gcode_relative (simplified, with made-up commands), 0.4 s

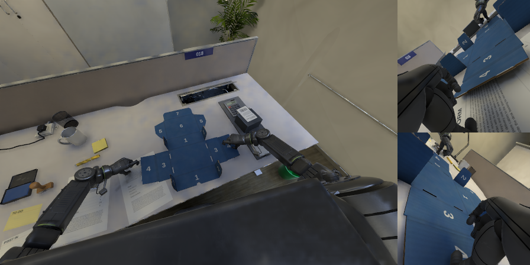R 435 -268 763, 15 34 -93, 37 85 38, 28, tips 13 11 90, 13 68 91, 5 37 62, -8 34 56, -17 33 50. L 428 262 763, 16 -34 -93, -39 84 -38, 28, tips 13 -11 90, 13 -68 91, 5 -36 62, -8 -34 55, -18 -33 50. Base. Camera 121 -16 1458, 54 -13 -83, -23 -97 0

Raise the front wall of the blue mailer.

T1 G91 G1 X21.9 Y-24.3 Z-11.5 A-0.2 B-0.6 C4.1 S28.5
T2 G91 G1 X-6.5 Y-35.1 Z-8.2 A-0.1 B0.1 C2.7 S27.9
